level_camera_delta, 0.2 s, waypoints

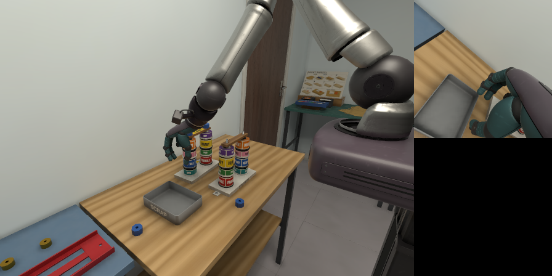R -90 297 607, 0 100 1, -82 0 58, 43, tips 15 18 124, 24 76 125, 6 76 126, -10 40 66, -22 39 59. Base. Camera 1283, 0 35 94, 100 0 0

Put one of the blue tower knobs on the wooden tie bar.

R452523459500499500499t500500500i500500500m500500500r500500500l500500500
